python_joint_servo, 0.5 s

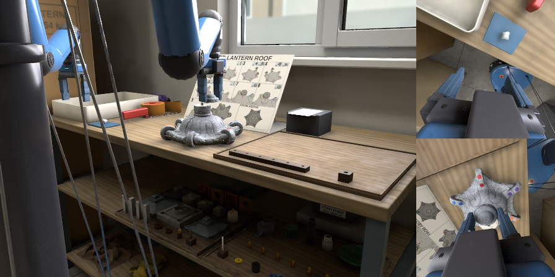R joints -14 13 101 0 -113 126, 491 -114 142, 0 0 -100, -93 37 0, 53. L joints 29 10 101 0 -111 -29, 438 414 120, 0 0 -100, 0 -100 0, 94. Torso joints 734. Base. Camera -498 -594 296, 87 43 -25, 44 -90 -1
right.servo_j([-0.244, 0.224, 1.760, -0.001, -1.980, 2.194])
right.gripper.move(0.053)
left.servo_j([0.506, 0.173, 1.757, 0.000, -1.929, -0.504])
left.gripper.move(0.094)
torso.move(0.734)
base.move(0.000, 0.000, 0.000)

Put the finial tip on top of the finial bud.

right.servo_j([-0.267, 0.243, 1.734, -0.001, -1.972, 2.217])
right.gripper.move(0.049)
left.servo_j([0.507, 0.173, 1.756, 0.001, -1.929, -0.505])
